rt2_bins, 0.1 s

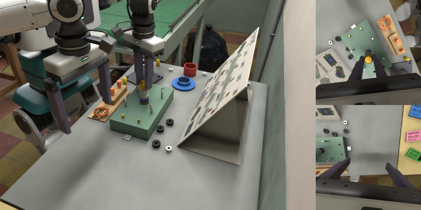R 439 -242 187, 0 0 -100, 0 -100 0, 128. L 426 17 130, 0 0 -100, -98 21 0, 31. Base. Camera 836 -555 577, -42 68 -61, 84 54 2

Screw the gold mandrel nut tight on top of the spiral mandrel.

0 128 128 128 128 128 128 0 128 128 128 128 128 86 255 128 128 128
